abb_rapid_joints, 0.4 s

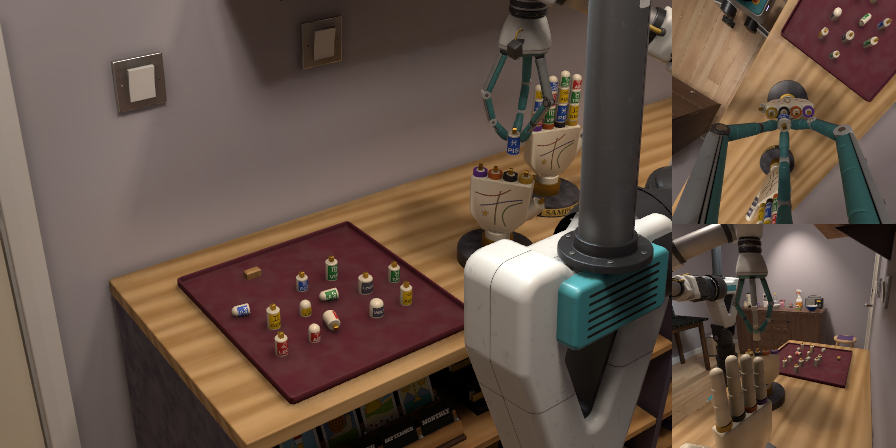R joints 107 71 -74 109 102 -113 39, 517 -420 244, 0 1 -100, 100 4 0, 12, tips 0 -15 198, 14 8 199, -5 4 198. Torso joints 269. Base. Camera -454 647 873, 71 -51 -49, -58 -81 -1
MoveAbsJ [106.9,70.6,-74.4,108.5,102.4,-113.0,38.7], vmax, fine, tool0;
g_MoveTo 12.1;
Set_thumb [0.0,-15.4,198.4];
Set_index [13.6,8.4,199.0];
Set_middle [-4.8,3.5,197.6];
Set_torso [268.6];
Set_base [0.0,0.0,0.0];

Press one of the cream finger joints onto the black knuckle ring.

MoveAbsJ [106.7,72.6,-76.8,107.8,104.1,-109.3,46.8], vmax, fine, tool0;
g_MoveTo 0.0;
Set_thumb [1.0,-0.6,193.4];
Set_index [-3.1,-10.9,190.0];
Set_middle [-4.4,2.9,197.5];
Set_torso [267.0];
Set_base [0.0,-0.1,0.0];
